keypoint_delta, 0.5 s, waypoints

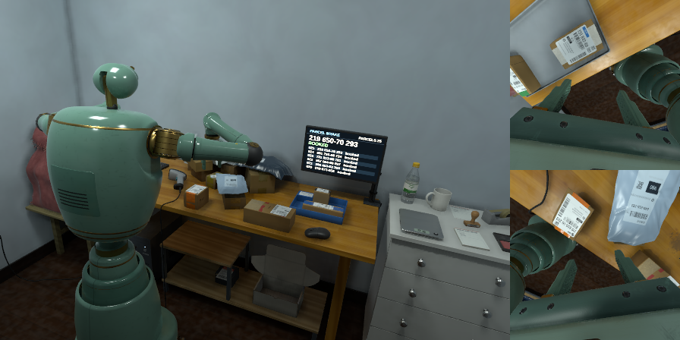R -171 558 1434, 0 100 0, 87 0 49, 67. L -689 559 1595, -1 100 0, 46 0 -89, 80. Base. Camera 786, 2 37 93, 100 -6 0

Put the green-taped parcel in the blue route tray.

R499500500500499500500499500 L499500500500500500500500500 B513629550
